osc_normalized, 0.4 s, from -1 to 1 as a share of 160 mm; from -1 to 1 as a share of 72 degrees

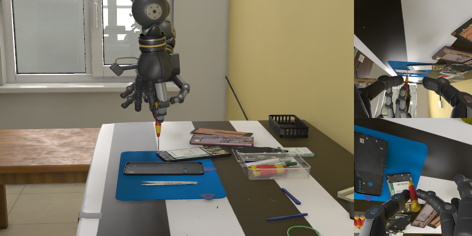R 331 94 799, 7 13 -99, -33 94 10, 5, tips 0 -12 144, 23 78 145, 0 11 146, -23 78 145. L 348 270 788, 0 -71 -71, 100 0 0, 29, tips 0 24 129, 23 -102 129, 0 -23 131, -23 -103 129. Base. Camera 321 -1054 1051, 4 97 -22, 100 -4 0

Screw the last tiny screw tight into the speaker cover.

[0.000, -0.005, 0.021, 0.000, -0.005, -0.458, 1.00, 0.000, 0.000, 0.000, 0.000, 0.000, 0.000, 0.000, 0.000, 0.000, 0.000, 0.000, 0.000, 0.000, 0.002, 0.000, 0.000, 0.000, 0.000, 0.54, 0.000, 0.000, 0.000, 0.000, 0.000, 0.000, 0.000, 0.000, 0.000, 0.000, 0.000, 0.000, 0.000, 0.000, 0.000]
